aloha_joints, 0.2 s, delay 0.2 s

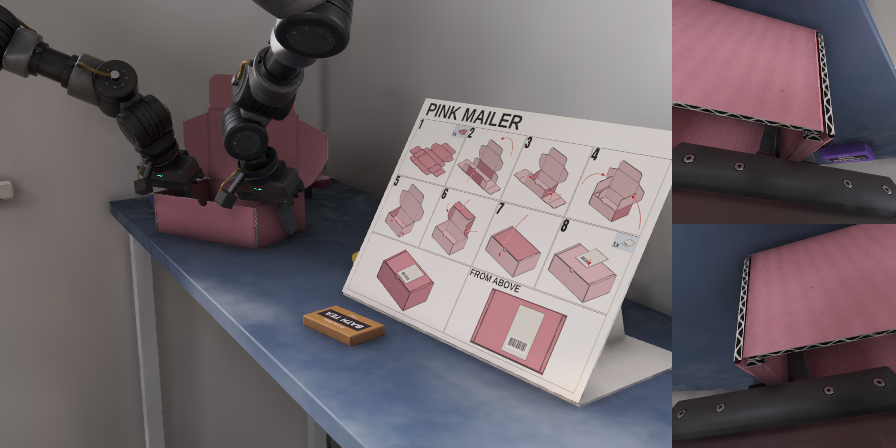R joints 58 14 -104 69 -34 -44 130, 587 -111 22, 50 0 -87, 0 100 -1, 9. L joints 48 16 -85 69 -33 -51 111, 586 109 21, 49 0 -87, 0 100 0, 9. Torso joints 931. Base. Camera -574 -956 406, 81 52 -26, 54 -84 -1
[0.836, 0.275, -1.479, 1.211, -0.570, -0.885, 1.940, 0.08, 1.007, 0.236, -1.810, 1.208, -0.600, -0.768, 2.262, 0.09, 0.931, 0.000, 0.000, 0.000]

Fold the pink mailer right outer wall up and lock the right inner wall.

[0.836, 0.270, -1.497, 1.193, -0.540, -0.876, 1.927, 0.04, 0.982, 0.211, -1.834, 1.131, -0.538, -0.723, 2.221, 0.06, 0.929, 0.000, 0.000, 0.000]
